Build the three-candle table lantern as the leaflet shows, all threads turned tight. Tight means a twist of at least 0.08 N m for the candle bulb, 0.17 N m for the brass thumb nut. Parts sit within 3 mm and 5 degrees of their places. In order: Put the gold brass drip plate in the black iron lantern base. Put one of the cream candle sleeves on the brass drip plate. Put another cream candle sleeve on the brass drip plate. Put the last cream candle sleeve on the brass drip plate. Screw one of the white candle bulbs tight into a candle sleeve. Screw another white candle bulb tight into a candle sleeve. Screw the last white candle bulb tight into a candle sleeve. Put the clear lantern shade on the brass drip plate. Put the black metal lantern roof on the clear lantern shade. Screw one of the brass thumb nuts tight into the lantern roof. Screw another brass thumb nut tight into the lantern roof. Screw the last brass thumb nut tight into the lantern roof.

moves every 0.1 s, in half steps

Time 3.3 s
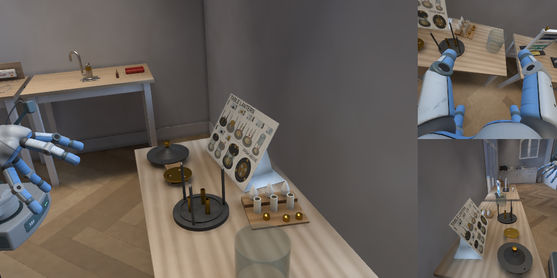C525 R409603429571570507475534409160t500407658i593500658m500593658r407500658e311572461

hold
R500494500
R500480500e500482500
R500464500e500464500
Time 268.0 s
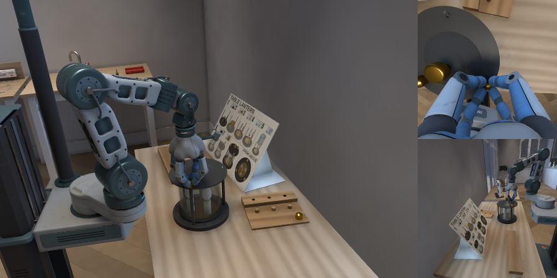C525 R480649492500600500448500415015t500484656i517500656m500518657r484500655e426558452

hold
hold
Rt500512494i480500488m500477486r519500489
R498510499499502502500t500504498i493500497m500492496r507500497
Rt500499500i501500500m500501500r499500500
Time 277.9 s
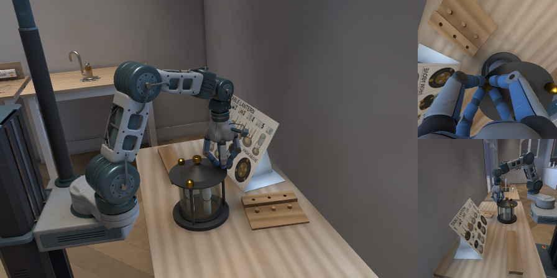C525 R507649518500600500400500504018t500481657i518500656m500519657r481500656e454563473

R498504499499620502500
R498504499500622500500
R498504499500622500500
R498504499499622502500e502504501
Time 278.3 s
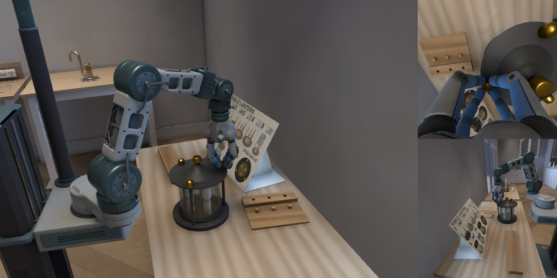C525 R507649518501600501439500579018t500481657i518500656m500519657r481500656e454562473

R498504499499620502500
R498504499500620500500
R500504500500622500500
R500504500499622502500
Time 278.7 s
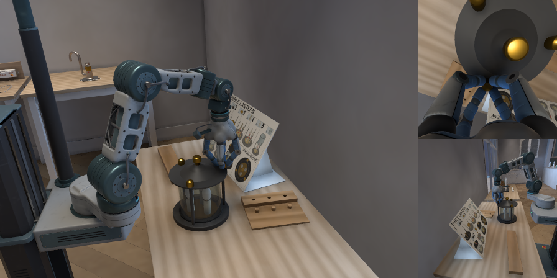C525 R507649518501600500521500598018t500482657i518500656m500519657r481500656e454562473

R500504500499620502500
R500504500500620500500e502506501
R500504500500622500500
R500504500502622501500
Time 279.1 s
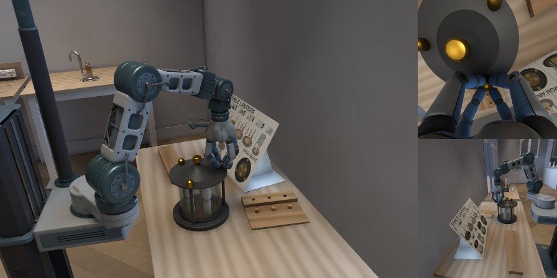C525 R507649518500600500589500546018t500482657i518500656m500519657r481500656e454563474

R500504500502620501500
R500504500500620500500
R500504500500622500500
R500504500500622500500
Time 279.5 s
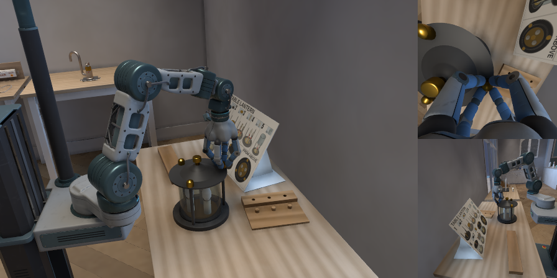C525 R507650518501600500592499462018t500482657i518500656m500519657r481500656e454562474

R500504500500620500500e502506501
R500504500501620503500
R501504498502622501500
R501504498500622500500
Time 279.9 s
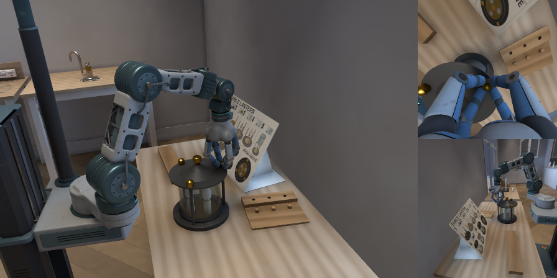C525 R507650518500600500530500405018t500482657i518500656m500519657r481500656e454563474

R500504500500622500500
R501504498500620500500
R501504498500612500500
R500504500500574500500
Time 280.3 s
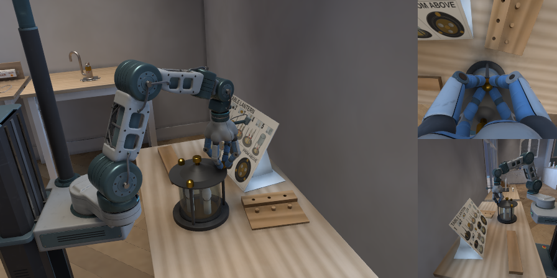C525 R507650518500600500452500412018t500482657i518500656m500519657r481500656e454562474

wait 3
Rt500504498i494500497m500493497r506500497
Rt500499500i499500500m500499500r499500500
Rt500498500i502500500m500502500r498500500
Rt500496500i504500500m500504500r496500500
hold
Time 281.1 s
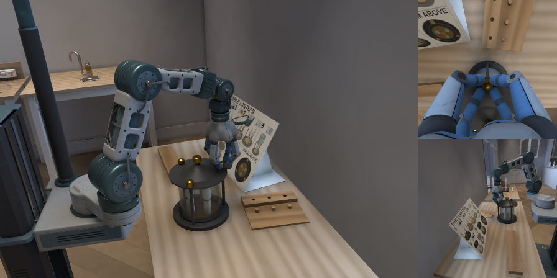C525 R507650518500600500447500415023t500479657i520500657m500521657r479500657e454562474

hold
Ri502500500m500502500
Rt500498500i502500500
R500500500499474502500t500498501i502500501m500502501r499500501
R500500500499428502500i502500501r498500501
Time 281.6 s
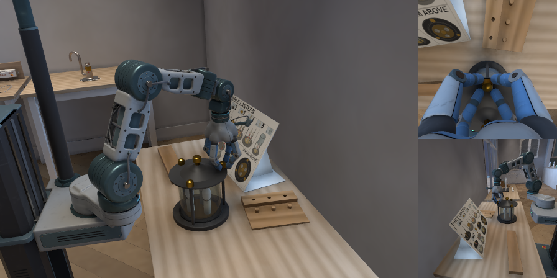C525 R507650518500600500453500412029t500476657i524500657m500524657r476500657e455562474

R500500500500394500500e499508497
R498500499500384500500
R498500499500382500500
R501500503500380500500
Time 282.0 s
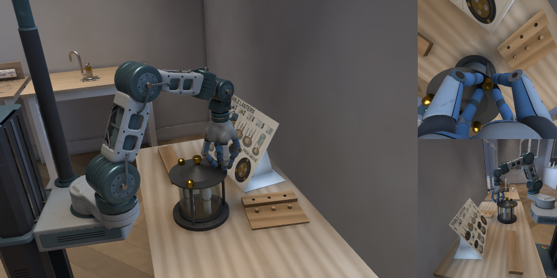C525 R507650518500600500531500405031t500475658i525500657m500525658r475500657e454563474

R502500501500380500500
R499498497500382500500
R498498499500382500500
R499500502500380500500
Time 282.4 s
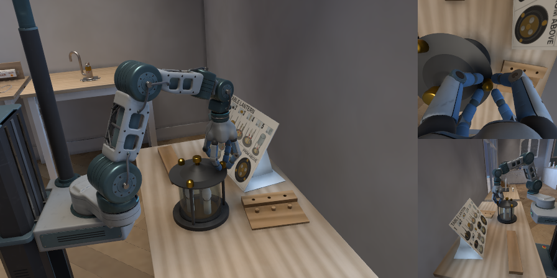C525 R507650518500600500593500463031t500475658i525500658m500525658r475500657e454562474

R500500500500380500500
R500500500500382500500
R500500500499382502500e501506498
R500500500499382502500
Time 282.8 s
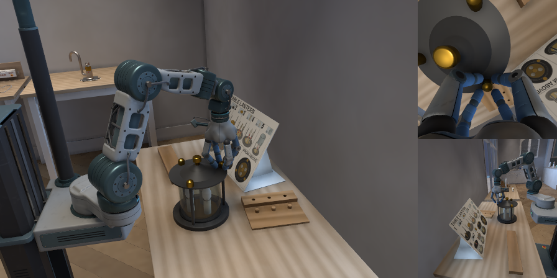C525 R507650518500600500588500547031t500475658i525500658m500525658r475500657e454563474

R500498500500380500500
R502498501501380498500
R500500500500382500500
R500500500500382500500
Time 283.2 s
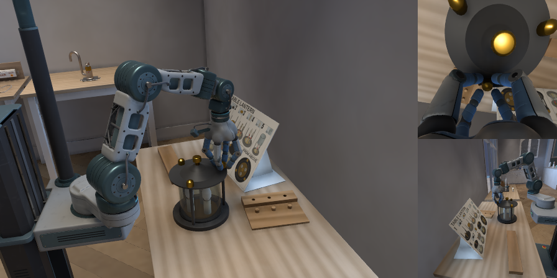C525 R507650518500600500520500598031t500475658i525500658m500525658r475500657e454563473

R500500500500380500500
R500500500500380500500
R498500499498382499500e498506499
R500498500501382498500
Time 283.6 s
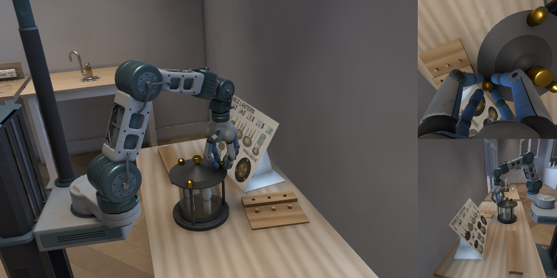C525 R507650518500600500438500578031t500475658i525500658m500525658r475500657e454563474

R500498500500382500500
R500500500500382500500
R500502500500380500500
R498498499501380498500
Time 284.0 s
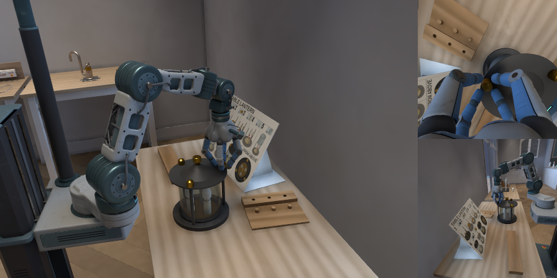C525 R507650518499600500400499503031t500475658i525500658m500525658r475500657e454563474

R500498500501408498500
R502500501500454500500
hold
R500500500
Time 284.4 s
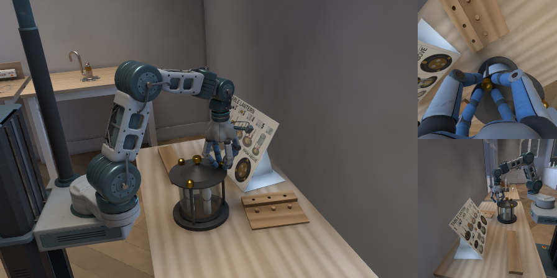C525 R507650518500600500408500461031t500475658i525500658m500525658r475500657e454563474

hold
Rt500505500i495500500m500494500r505500500
hold
Rt500506500i495500500m500494500r505500500
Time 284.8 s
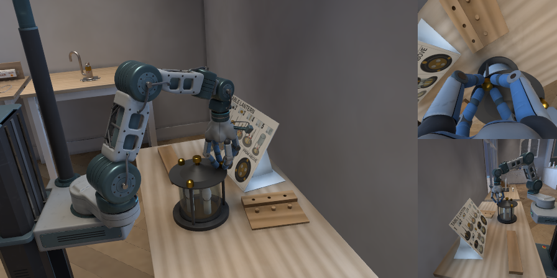C525 R507650518500600500408500462023t500479658i521500658m500521658r478500657e454563474

Rt500506500i495500500m500494500r505500500
Rt500501500i499500500m500499500r505500500
Rt500503499i497500499m500496498r502500499
Rt500506496i492500496m500491495r507500496
Rt500509495i488500494m500487493r510500494
R500500500500526500500t500508496m500488494
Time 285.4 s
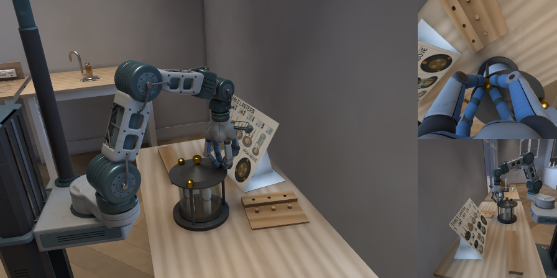C525 R507650518500600500408500462019t500481657i519500658m500519658r481500657e454563474

R500500500500572500500
R500500500500606500500t500508496m500488494r510500495e499506497
R500500500500616500500t500509496i488500494m500487494r511500495
R500498500500618500500
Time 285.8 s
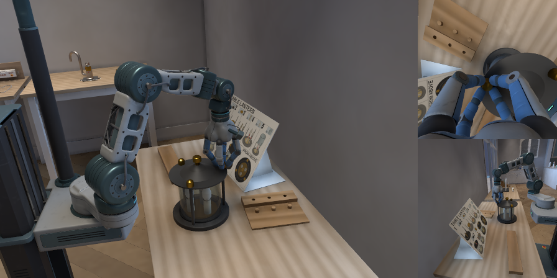C525 R507650518500600500404500527019t500481657i519500657m500519657r481500657e454563473

R500500500500620500500
R500500500500620500500
R500500500500620500500
R500500500500620500500
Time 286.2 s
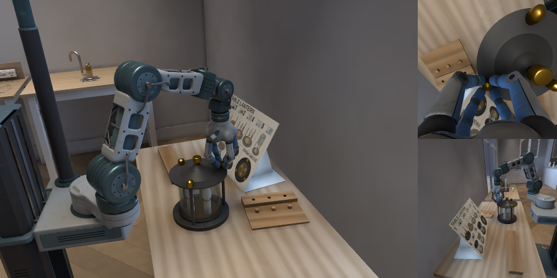C525 R507650518500600500459500591019t500481657i519500657m500519657r481500657e454563474

R500500500500620500500
R500500500499618502500e501506498
R500500500499618502500
R498500499500620500500
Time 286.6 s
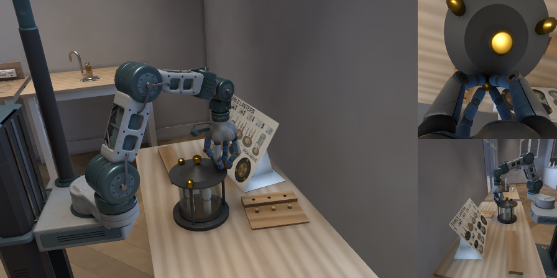C525 R507650518500600500543500590019t500481657i519500657m500519658r481500657e454563474

R500500500500620500500
R500500500500618500500
R498500499500618500500
R498500499500620500500
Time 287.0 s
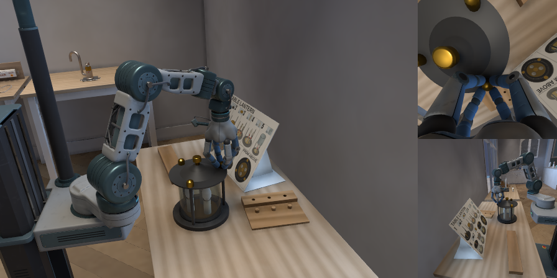C525 R507650518500600500597500525019t500481657i519500657m500519658r481500657e454563474

R500500500500620500500
R500500500500620500500e499504497
R498500499500620500500
R498500499501618498500
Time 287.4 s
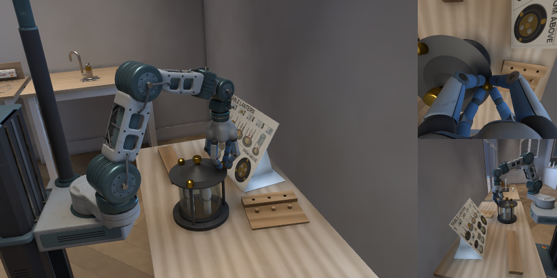C525 R507650518500600500581500442019t500481657i519500657m500519658r481500657e454563474

R500500500500618500500
R500500500500620500500
R500500500500620500500
R500500500501620498500
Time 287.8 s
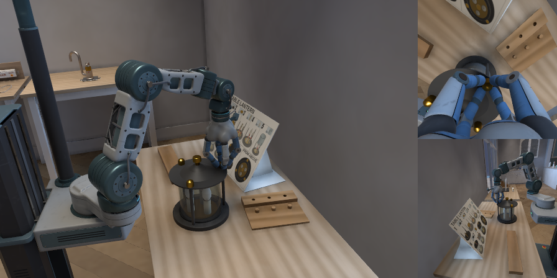C525 R507650518500600499508499400019t500481657i519500657m500519658r481500657e455562474

R500500500501618498500e497504497
R500500500500592500500
R500500500500548500500
hold
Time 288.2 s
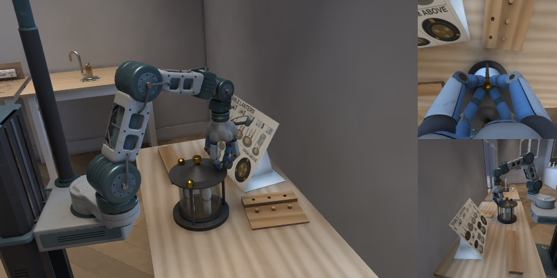C525 R507650518500600500447500415019t500481657i519500657m500519658r481500657e454563474

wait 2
Rt500504498i494500497m500493497r506500497
Rt500499500i501500500m500499500r501500500
Rt500498500i502500500m500502500r498500500
R500500500t500496500i504500500m500504500r496500500
Rt500496500i504500500m500505500r495500500
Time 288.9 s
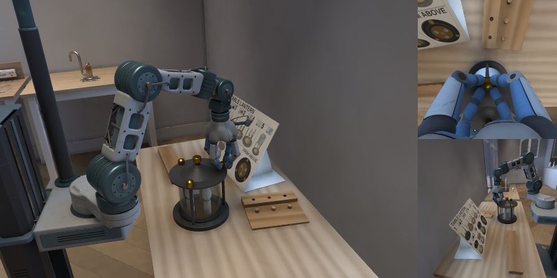C525 R507650518500600500446500416024t500478657i522500657m500521658r479500657e454563474

Rm500504500r496500500
Rt500498500m500503500
Ri501500500
R500500500500474500500i501500500
